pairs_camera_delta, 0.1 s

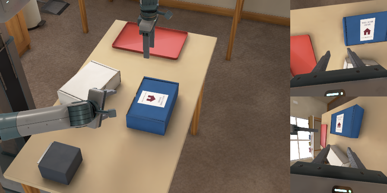R -129 22 1309, 28 -13 95, -18 97 18, 70. L 17 -202 1513, 1 71 70, -27 68 -69, 70. Base. Camera 1106, -1 -71 -70

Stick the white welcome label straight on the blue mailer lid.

done
